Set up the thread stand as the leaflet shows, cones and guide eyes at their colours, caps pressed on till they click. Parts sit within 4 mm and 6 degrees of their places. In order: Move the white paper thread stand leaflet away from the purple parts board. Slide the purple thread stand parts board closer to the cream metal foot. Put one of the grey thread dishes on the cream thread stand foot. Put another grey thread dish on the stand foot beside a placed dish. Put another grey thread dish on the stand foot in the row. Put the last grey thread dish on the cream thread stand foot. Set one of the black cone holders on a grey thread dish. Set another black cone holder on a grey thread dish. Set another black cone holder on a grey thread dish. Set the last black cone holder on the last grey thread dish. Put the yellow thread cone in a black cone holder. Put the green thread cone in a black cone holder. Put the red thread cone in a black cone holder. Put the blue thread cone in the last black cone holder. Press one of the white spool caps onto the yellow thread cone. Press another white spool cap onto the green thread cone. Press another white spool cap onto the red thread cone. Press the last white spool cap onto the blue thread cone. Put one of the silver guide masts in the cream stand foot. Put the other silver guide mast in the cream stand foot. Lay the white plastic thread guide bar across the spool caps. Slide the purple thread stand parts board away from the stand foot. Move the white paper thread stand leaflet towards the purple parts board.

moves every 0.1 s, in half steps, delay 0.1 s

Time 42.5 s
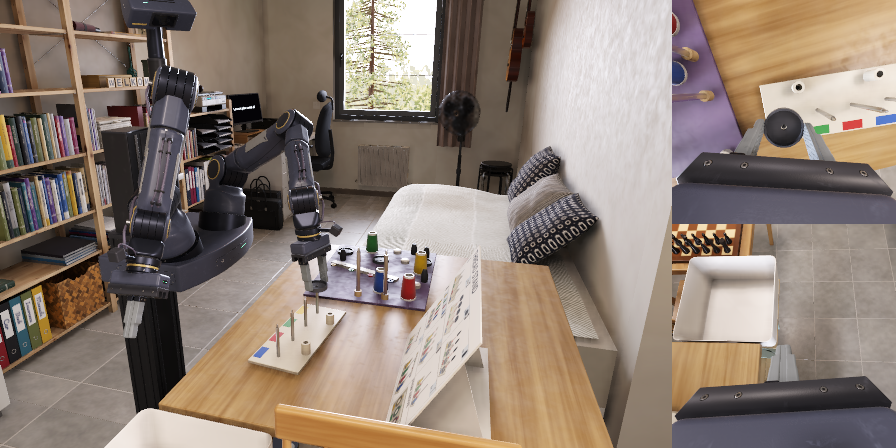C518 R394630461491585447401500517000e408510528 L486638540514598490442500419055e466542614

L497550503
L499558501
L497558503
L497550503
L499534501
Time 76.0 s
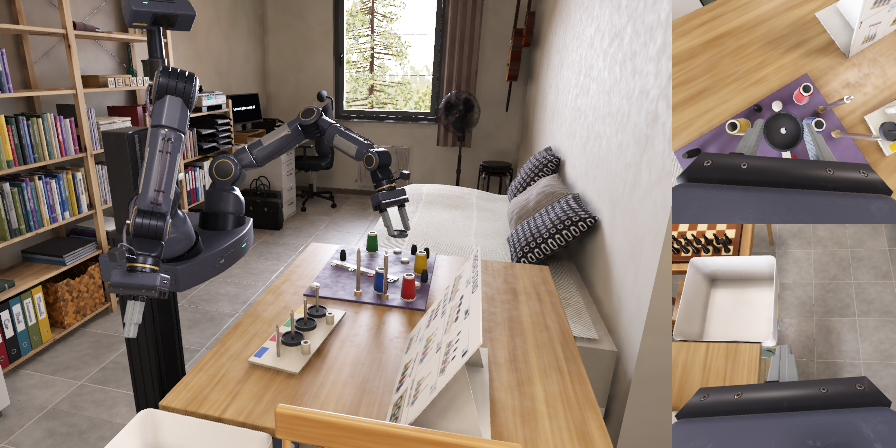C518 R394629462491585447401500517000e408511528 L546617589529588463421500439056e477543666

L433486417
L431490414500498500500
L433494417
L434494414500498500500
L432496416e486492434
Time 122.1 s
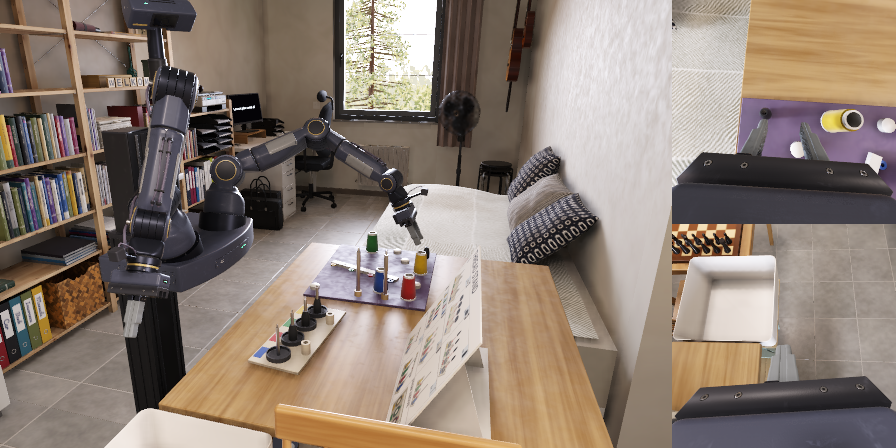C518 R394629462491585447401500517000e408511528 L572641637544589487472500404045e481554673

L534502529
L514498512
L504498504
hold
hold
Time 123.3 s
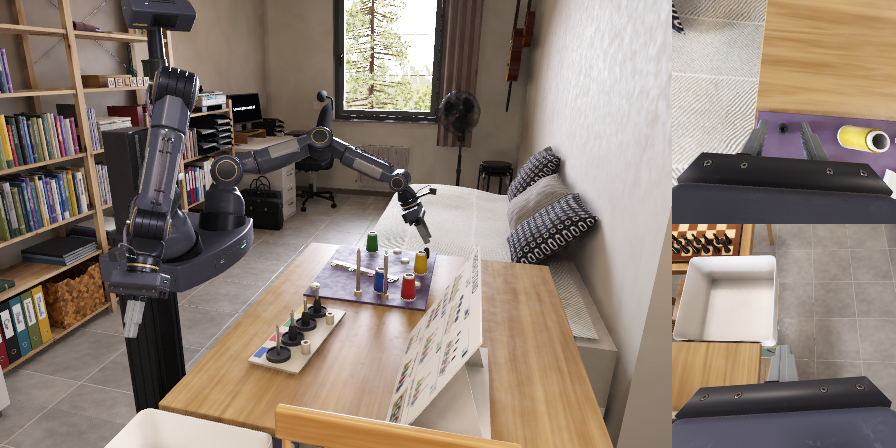C518 R394629462491585447401500517000e408511528 L579642642545588487473500404045e484562673

L497512500e503516506
L497528500e506524503
L499542499
L499546499
L499540499
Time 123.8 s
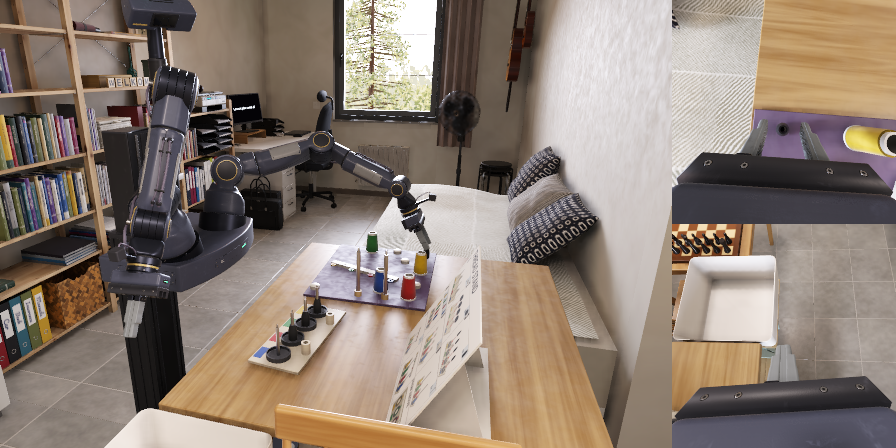C518 R394629462491585447401500517000e408511528 L579649642545589487473500404045e484566674

L500524500500500497500
L499512501
hold
hold
L497498500500500500464
hold
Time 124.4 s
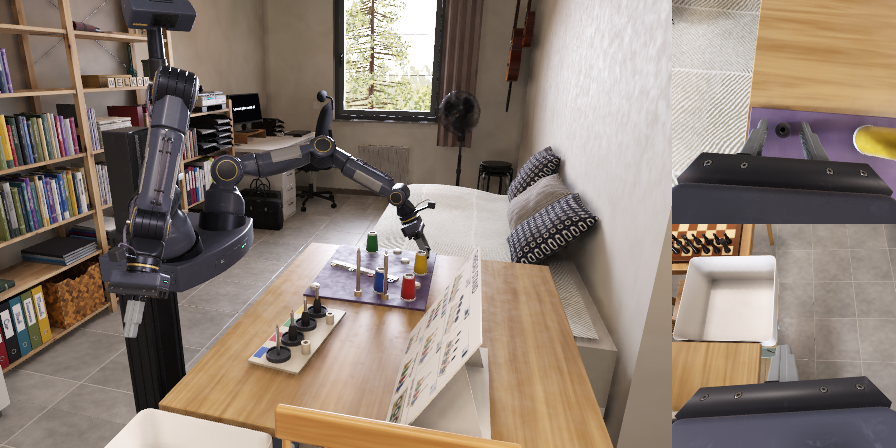C518 R394629462491585447401500517000e408511528 L579654642546588487473500404045e485570673

hold
hold
hold
hold
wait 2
L496476496500502500500
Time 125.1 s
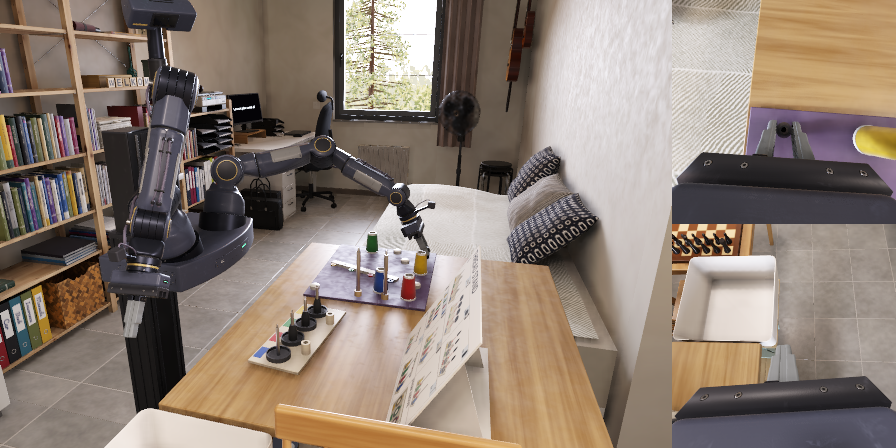C518 R394629462491585447401500517000e408511528 L579654642546588487473500404020e485569673

L491454487500506500500
L475444466500508500500
L458444441500510500500
L450442427500510500500
L444446424500510500500
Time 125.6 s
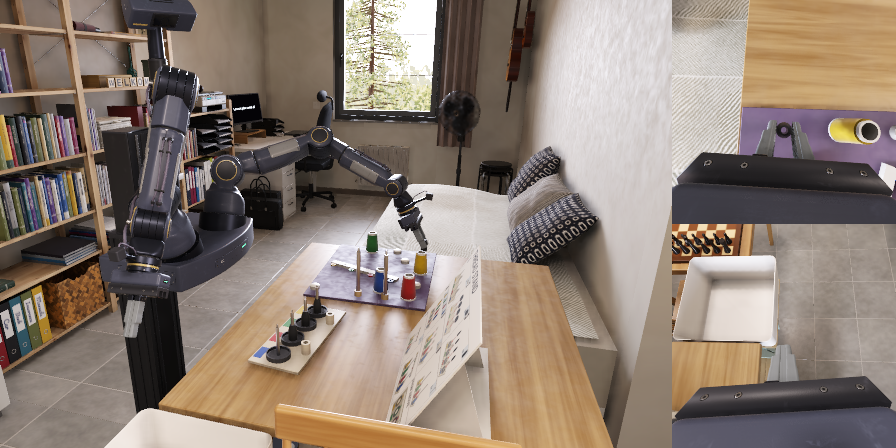C518 R394629462491585447401500517000e408511528 L574644634545588485468500405020e483559673

L440456419499508501500e484450477
L440466419500506503500e487460471
L438472416501508501500
L436474415500510500500
L435478413500512500500
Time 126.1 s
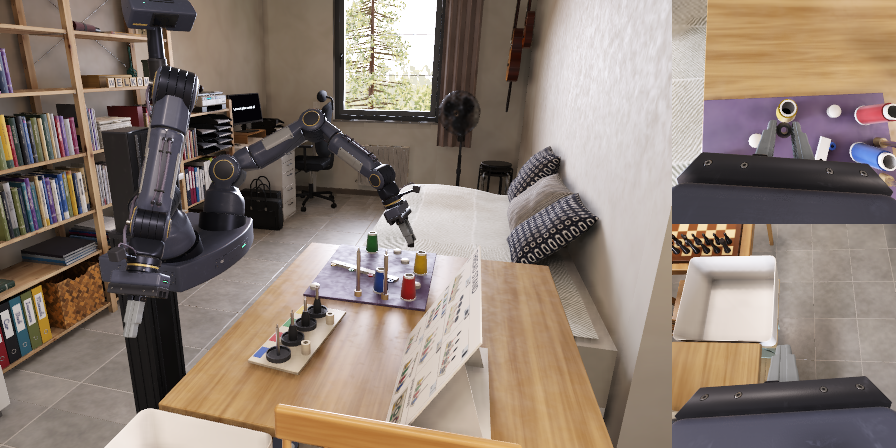C518 R394629462491585447401500517000e408511528 L559633612543588482460500408020e478544665

L435480413500514500500
L435482413500514500500
L435484413500514500500e491484460
L435486416500512500500e492488461
L435488416499512501500
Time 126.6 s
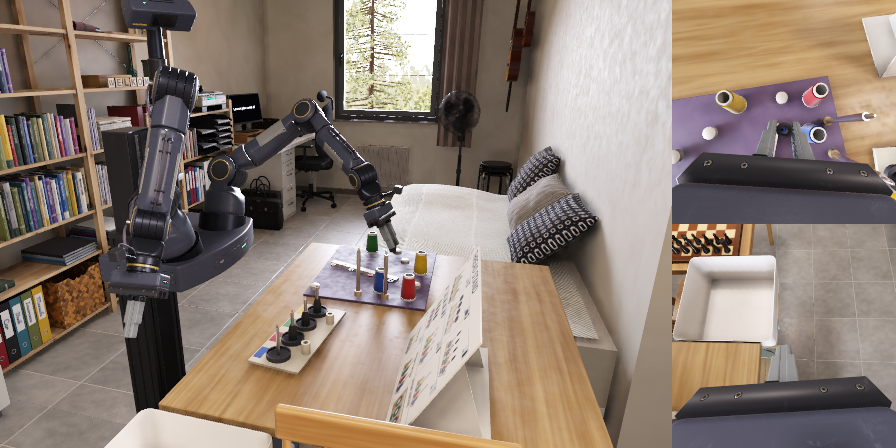C518 R394629462491585447401500517000e408511528 L541628587541588477449501414020e474536654

L432488413499512501500
L434488414500512500500
L434488412500512500500
L434490414500510500500
L435492416500510500500
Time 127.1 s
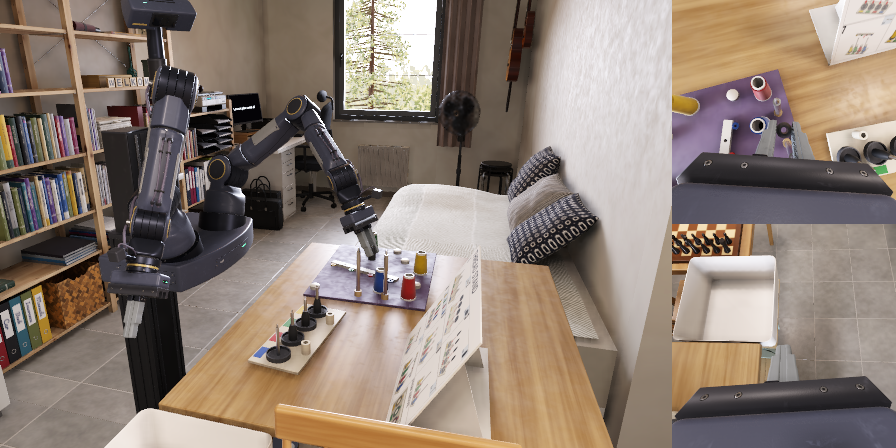C518 R394629462491585447401500517000e408511528 L524625563538588472440500420020e471533640

L432492413499512499500
L434494414499512499500e489510446
L434496414499514501500
L435498416499514501500
L431498414500512500500
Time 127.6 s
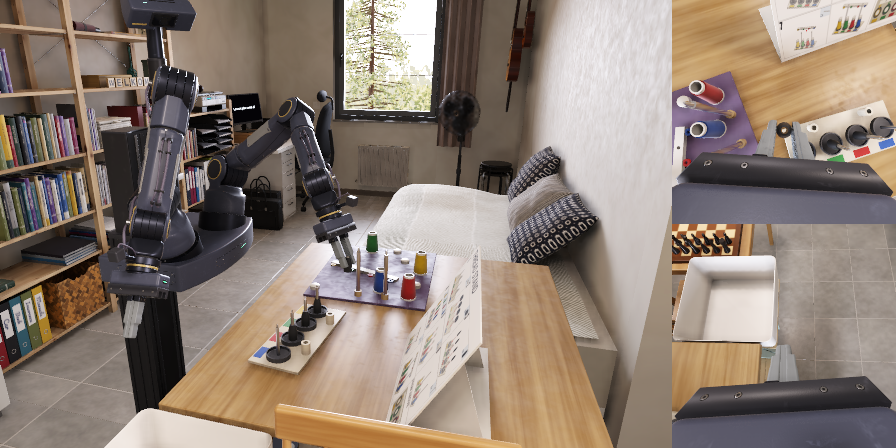C518 R394629461491585447401500517000e408510528 L506623539534588468432500427020e467535625

L431500417500512500500
L432504416499512499500
L432506416499510499500
L432508416500510500500
L432512419500510500500e472544436
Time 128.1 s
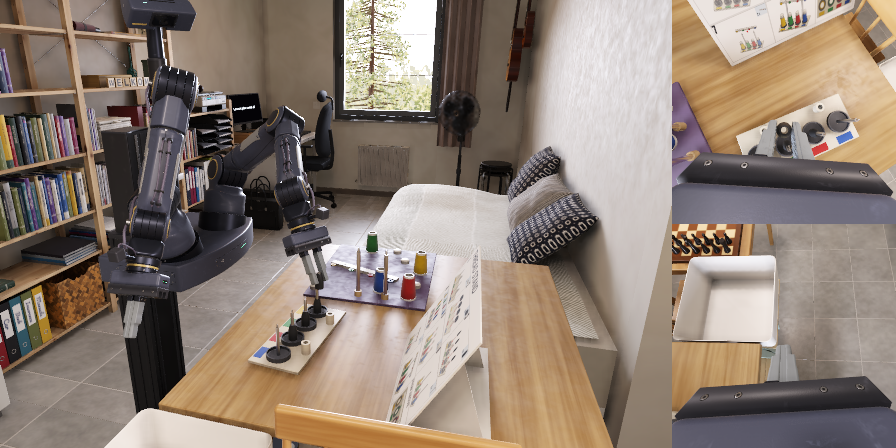C518 R394630461491585447401500517000e408510528 L488625515531588465424500435020e459540607

L432516419497510500500
L436518423497508500500
L438518429499508499500
L453516445499508499500
L471510467
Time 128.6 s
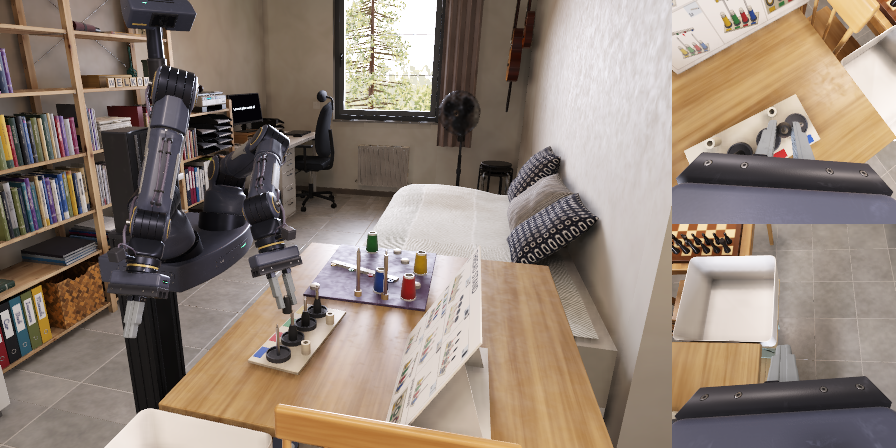C518 R394630461491585447401500517000e408511528 L470629493528588462419500442020e450552590

L485504486499502501500
hold
hold
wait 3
L501496504
hold
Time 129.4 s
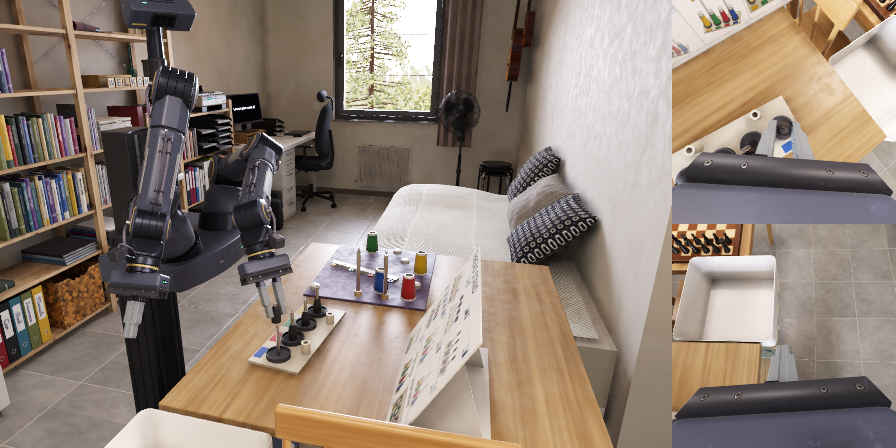C518 R394630461491585447401500517000e408511528 L466631488526588461417500443020e447556586

hold
hold
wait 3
L499510501
L497524500
L499544501
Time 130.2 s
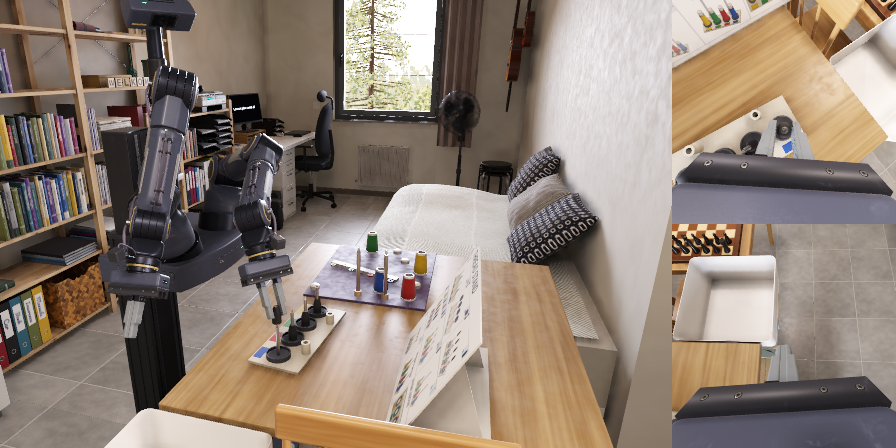C518 R394630461491585447401500517000e408511528 L466633488526588461418500443020e447556586

L499558501
L497572503
L498574504
L498556504500500500500
L498532504500500500512
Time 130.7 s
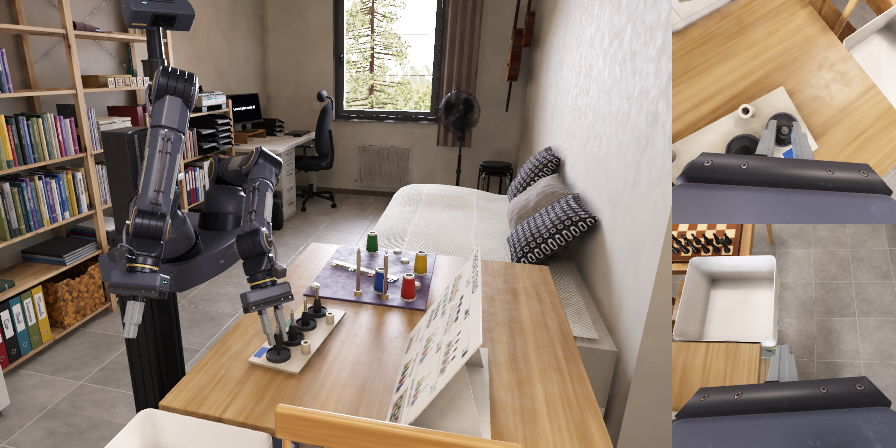C518 R394630461491585447401500517000e408511528 L466650488526588461418500443020e446565583

L498514504
hold
hold
hold
L499498501
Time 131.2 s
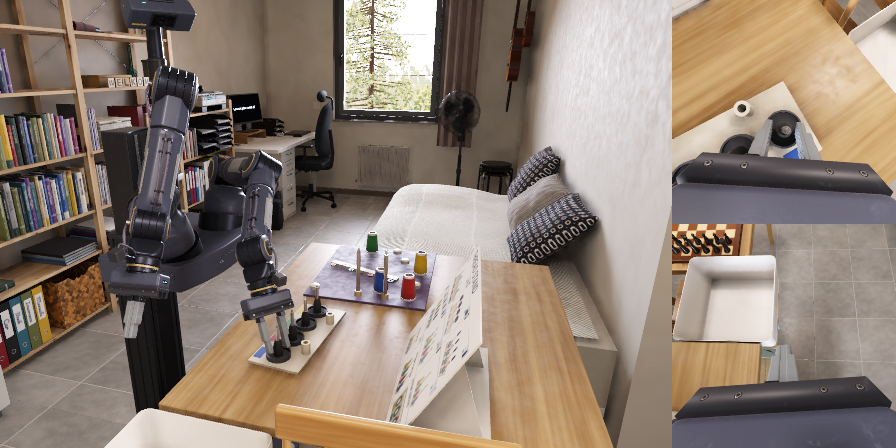C518 R394630461491585447401500517000e408511528 L466653488526588461418500443032e446568582

hold
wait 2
L498474504e506490503
L498450504500496500500e503476506
L504424507500494500500e501460510
L506408513501492501500e502450517
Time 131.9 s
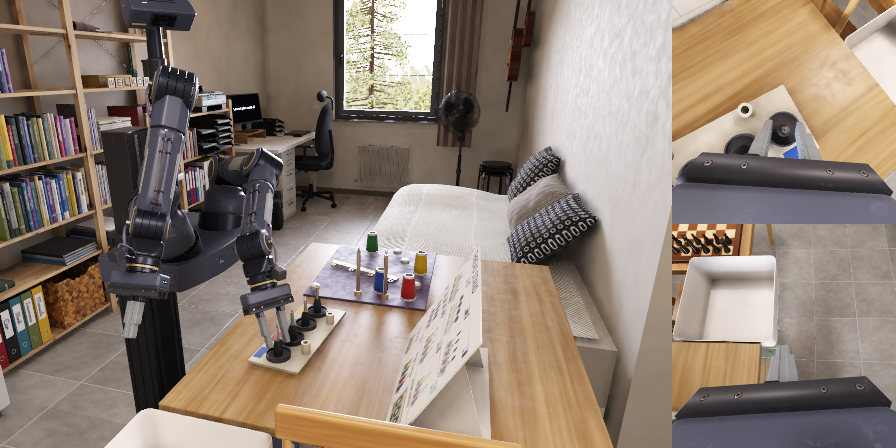C518 R394630461491585447401500517000e408510528 L467648488527588462418500442032e447565583

L522406531503490503500e516446529
L539416549503490503500
L555440567501490501500
L563462578501490501500
L567478583503492503500
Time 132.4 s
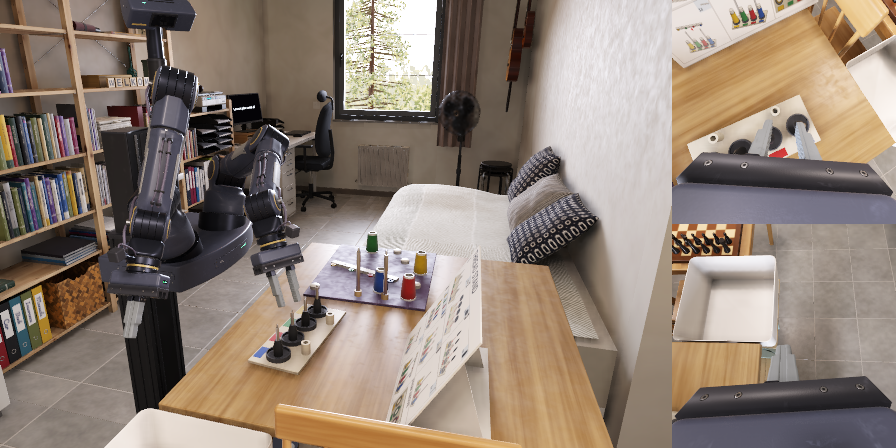C518 R394630461491585447401500517000e408511528 L475627498529589465423499436032e452549593

L567486583503492503500
L568486581501492501500
L569486586503492500500e539480564
L568486584503492500500
L567486583501492501500
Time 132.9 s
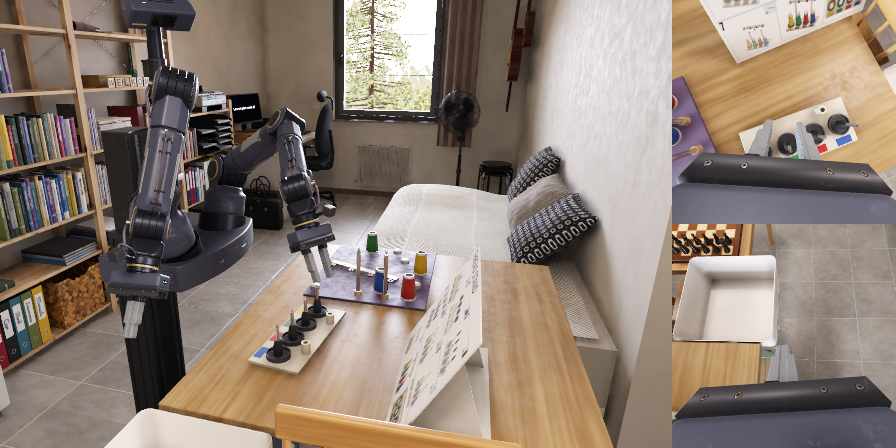C518 R394630461491585447401500517000e408511528 L493622520530590469429499430032e462540610

L567486583501492501500
L567486583501492501500
L571486584501492501500
L571486584501492501500
L567488583503492503500e521504556
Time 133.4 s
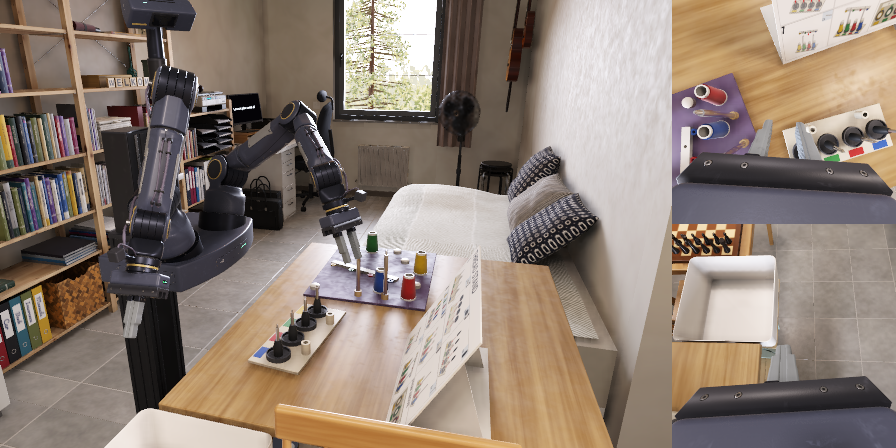C518 R394630461491585447401500517000e408511528 L513619543531591472434499425032e469536627

L568488584503490503500e520506555
L567492583501490501500e517508549
L567492583501490501500
L568496584501490501500
L569500586501490501531
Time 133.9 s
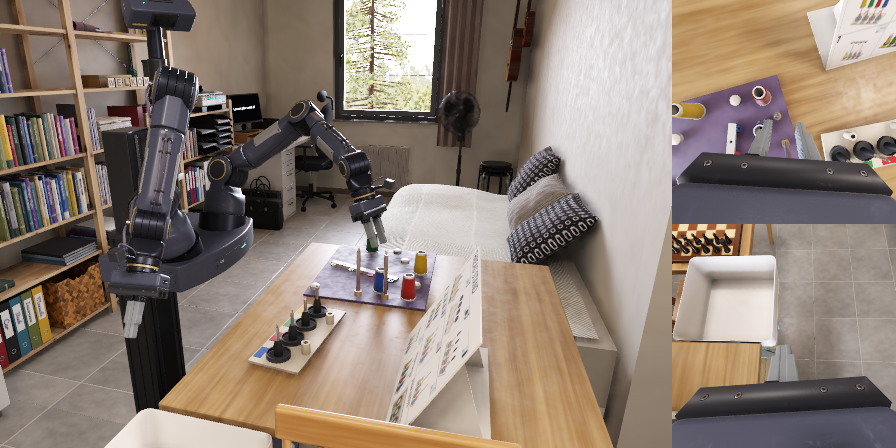C518 R394630462491585447401500517000e408511528 L531617565531592476441499419032e474537642

L569504586501490501500
L568506584503488503500
L568512584504488502500
L567520583503490500500
L563530578501492501500e524546527
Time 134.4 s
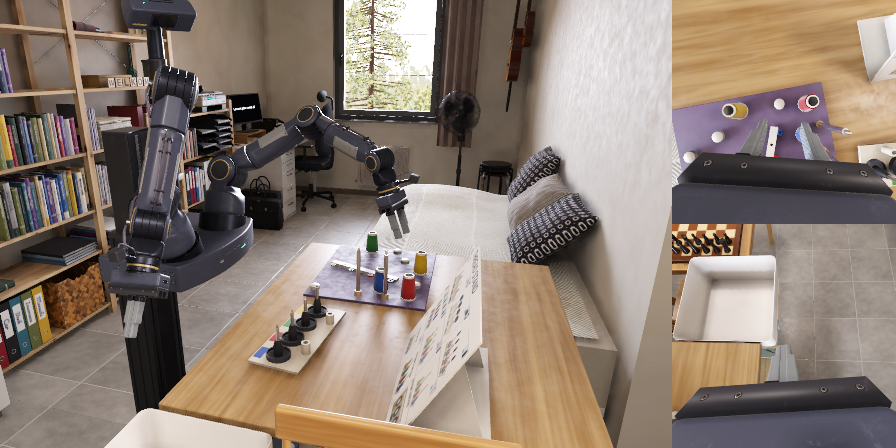C518 R394629462491585447401500517000e408511528 L551618588531593482449500414054e478542651

L560538575500494500500
L555550567500494500500
L545558556501492501500
L529552538
L515534519501498499500
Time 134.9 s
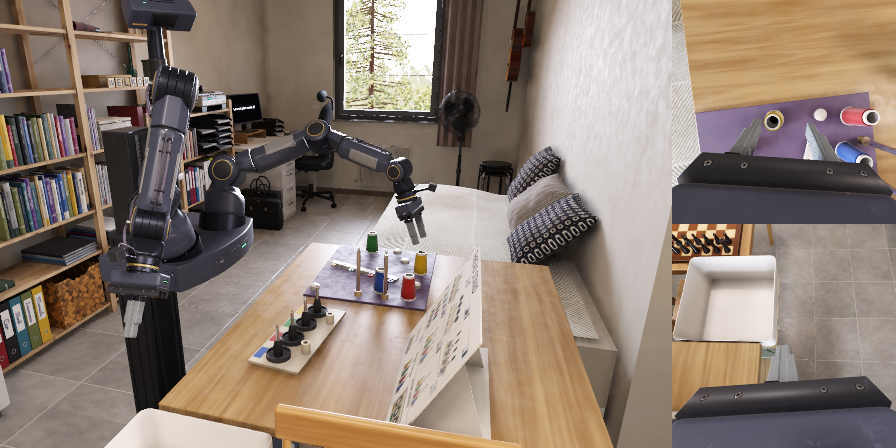C518 R394629462491585447401500517000e408511528 L566631607530594484455500410063e484556656

L505516509
hold
hold
L496498501500498500500
hold
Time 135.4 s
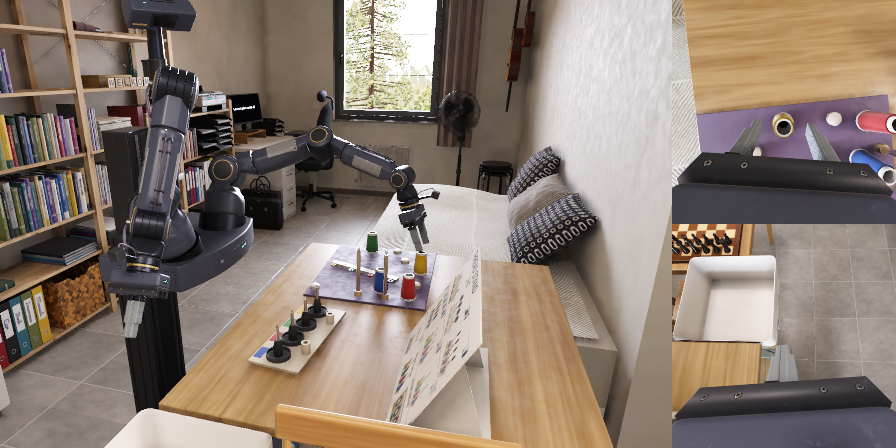C518 R394629462491585447401500517000e408511528 L569636609531594485456500410063e485559656

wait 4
L497500500
hold
hold
hold
L499514501
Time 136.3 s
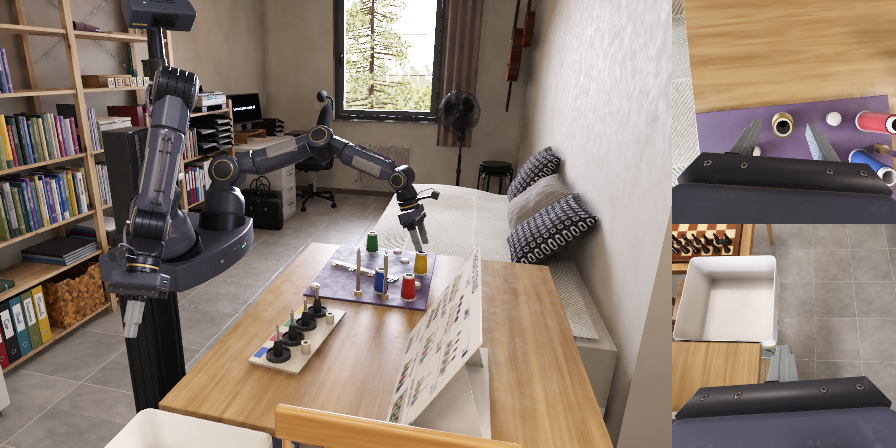C518 R394629462491585447401500517000e408511528 L568636609531594486457500410063e485559656

L499530501
L497546503
L499552501
L497544500
L499528501
